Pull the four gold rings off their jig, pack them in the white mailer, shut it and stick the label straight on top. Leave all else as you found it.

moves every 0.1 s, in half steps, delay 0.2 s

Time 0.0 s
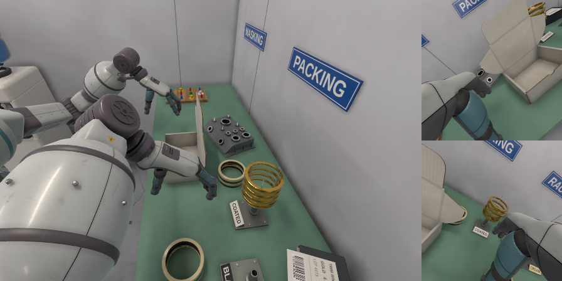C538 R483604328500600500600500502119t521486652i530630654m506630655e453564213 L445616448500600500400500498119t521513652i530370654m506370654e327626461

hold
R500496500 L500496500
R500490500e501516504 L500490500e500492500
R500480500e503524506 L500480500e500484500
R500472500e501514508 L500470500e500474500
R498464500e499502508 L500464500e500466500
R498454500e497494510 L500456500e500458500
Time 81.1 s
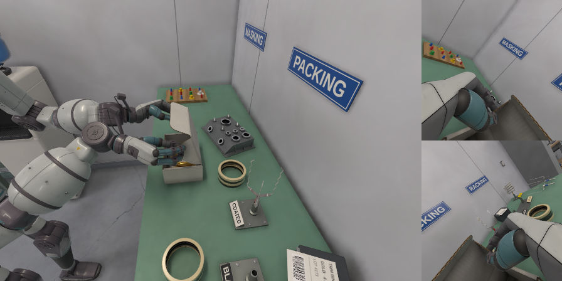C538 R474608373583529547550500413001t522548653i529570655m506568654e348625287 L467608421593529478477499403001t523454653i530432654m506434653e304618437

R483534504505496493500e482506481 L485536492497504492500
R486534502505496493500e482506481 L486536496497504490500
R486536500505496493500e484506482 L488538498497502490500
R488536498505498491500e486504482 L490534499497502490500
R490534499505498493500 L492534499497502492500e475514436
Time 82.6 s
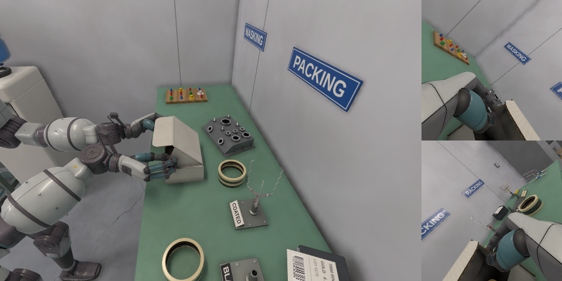C538 R468619371586514550550500414003t520547653i530570655m506570655e343626278 L460619421597513477477499403000t520454652i530433654m506433654e289624414

R502502502500500500500t500497500i500503500m500504500 L501502496
Rt500493500i500506499m500507500
Rt501492500i501508499m500507500
Ri501507499m500504500
hold
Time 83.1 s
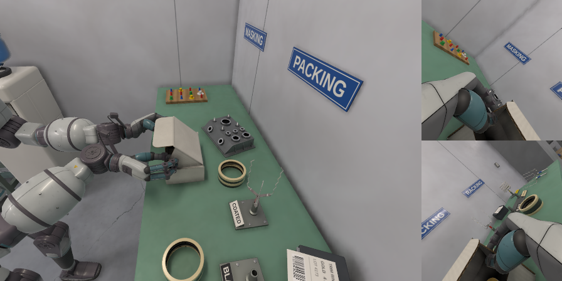C538 R468620371586514550550500414014t520542653i529576655m506576654e343626278 L460619421597513477477499403000t520454652i530434654m506433654e289624414

Ri500499500
R496500499t500498500i500499501m500502500
R476500497t500495500i500503500m500505500
R455500492t500492500i500507500m500508500
R452498483499496504500t500490500i500510500m500510500
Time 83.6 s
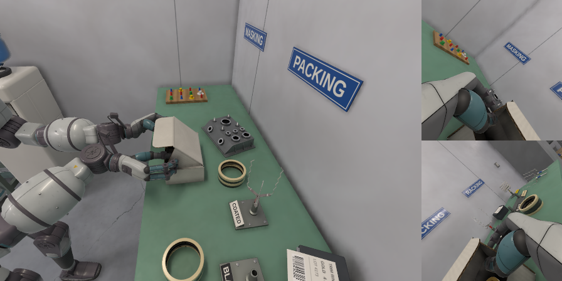C538 R467620371586514550550500414022t521537653i530580655m506579654e342626278 L460619421597513477477499403000t520454652i530434654m506433654e289624414

R467494475501492510500t500489500i500511500m500511500e478506458
R502486460501482520500t500488500i500511500m500511500e503498436
R532482446500472532500t500491500i500508500m500509500e517490424 Lt503488496
R548476444499466536500e546478416
R551476453499466538500e577464410
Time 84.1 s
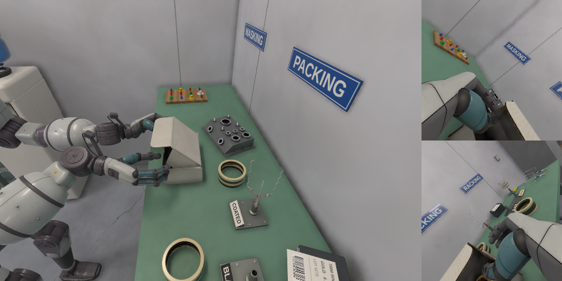C538 R460618365578523558558506419053t521521653i530595655m505595654e336628269 L460619421596513477477499403000t520454653i530434654m506434654e289624415

R557480466499466538500e603452415
R567482481499464538500e619440430
R573490496498462542500e628430449
R583490514498462544500e639420473
R589492527498460544500e642412498
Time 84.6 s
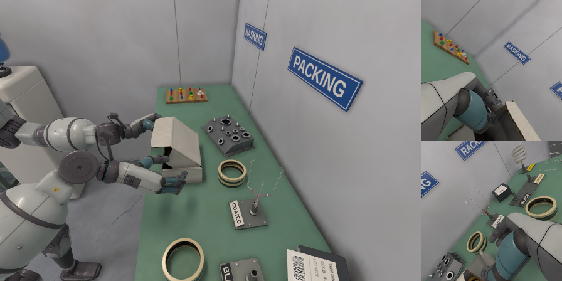C538 R474614357545545577574529440060t521518653i530598655m505599655e356618248 L460619421596513477477499403000t521454653i530434654m506434654e289624415

R592496533496460544500e638410521
R586498538496462542500e625412544
R570502546499468538500
R551508554498476530500
R528516562498486516500
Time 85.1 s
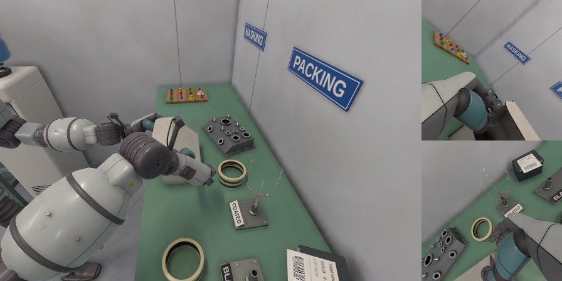C538 R493613365497554584574558466060t521518653i530598655m505599655e391597249 L460619421597513477477499403000t521454653i530434654m506434654e289624414

R509520568
R496522572
R495518566e506500545
R497512538
R499506510
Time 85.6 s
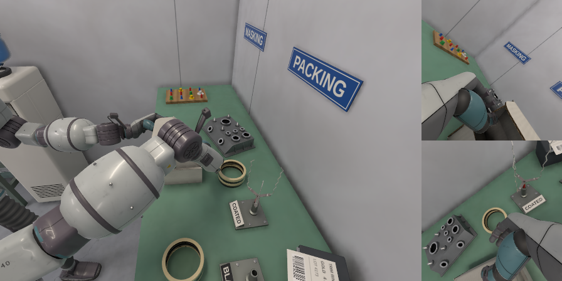C538 R497617382483553583570566472060t521518653i530598655m505599655e402590267 L460619421596513477477499403000t521454653i530434654m506434654e289624414

hold
hold
Lt503487496m500502500
hold
R502498500
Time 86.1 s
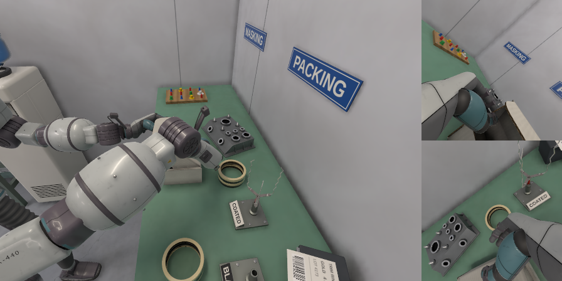C538 R497619385484553583570565472060t521518653i530598655m505599655e402589270 L460619421596513477477499403000t521454653i530435654m506434654e289624415

hold
hold
hold
R491508507500502498500 Lt502491498i500505498m500501500
R480514513 Lt501498500i500501500
